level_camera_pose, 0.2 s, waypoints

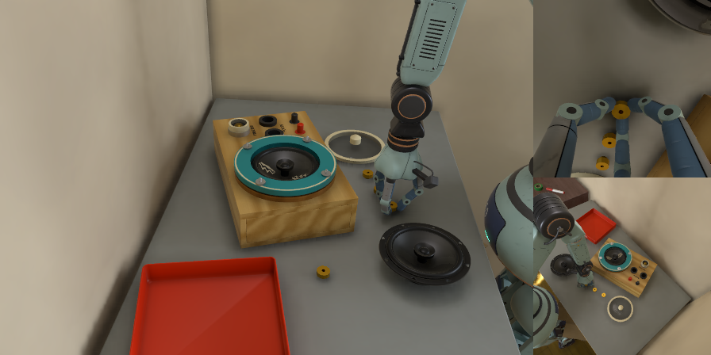R 269 670 853, 0 100 0, -100 0 2, 18, tips 0 -18 146, 13 9 146, -15 9 146. Base. Camera 688, 0 58 82, 100 -1 0
R567667463500600500400500502018t500500500i500500500m500500500 B500500500

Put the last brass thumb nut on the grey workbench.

R567668463500600500400500502003t501508497i494493496m507495496
